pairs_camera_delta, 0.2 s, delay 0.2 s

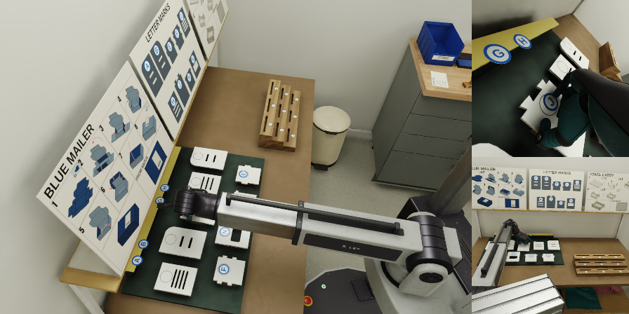R -158 191 1306, -3 68 73, 10 -72 68, 23, tips 16 19 106, 17 77 105, 7 36 87, -8 32 78, -18 32 70. Base. Camera 1139, 3 -67 -75

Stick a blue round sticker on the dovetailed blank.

position x=+1 y=+0 z=+4 rotation rx=-0.2 ry=+1.3 rz=+1.3 thumb thumb_x=+0 thumb_y=+0 thumb_z=-1 index index_x=+0 index_y=+1 index_z=+0 middle middle_x=+0 middle_y=-1 middle_z=-1 ring ring_x=+0 ring_y=+0 ring_z=-1 little little_x=+0 little_y=+0 little_z=+1 | base forward=+0 left=+0 turn_left=+0.0
